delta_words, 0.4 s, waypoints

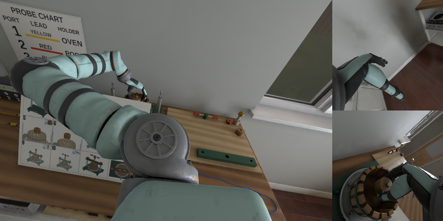R -78 409 581, 0 100 0, 100 0 8, 37, tips 13 14 104, 18 64 105, 3 64 105. L -351 272 -453, 0 100 0, 100 0 -9, 81, tips 13 10 103, 18 -89 104, 3 -89 105. Base. Head -85 38. Camera 1344, 10 62 78, 99 -17 0

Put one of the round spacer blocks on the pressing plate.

R down 13 tipaway 0 close 15t501515497i499490498m500494499 L tipaway 0 B500500500 E500500
